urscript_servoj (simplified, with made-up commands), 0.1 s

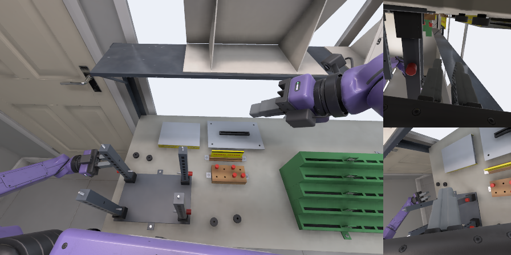R joints 147 73 70 134 -42 -69 -91, 397 -122 391, 42 57 -71, 5 -79 -61, 0. L joints 101 88 31 92 37 -90 -118, 375 345 78, 24 -97 -4, 97 24 10, 18. Torso joints 739. Base. Head 6 52. Camera 125 8 649, 62 6 -78, 10 -99 0
right: servoj([2.5574, 1.2699, 1.2234, 2.3359, -0.7387, -1.2092, -1.5936])
right: rq_move(255)
left: servoj([1.7663, 1.5437, 0.5470, 1.6119, 0.6418, -1.5725, -2.0587])
left: rq_move(205)
set_torso([0.739])
set_base([0.000, 0.000, 0.0000])
set_head([0.1002, 0.9000])

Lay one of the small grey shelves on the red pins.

right: servoj([2.5429, 1.2261, 1.1657, 2.3312, -0.7905, -1.1608, -1.3981])
left: servoj([1.8188, 1.5583, 0.5769, 1.6647, 0.4976, -1.3556, -1.8662])
set_base([0.000, 0.000, -0.0001])
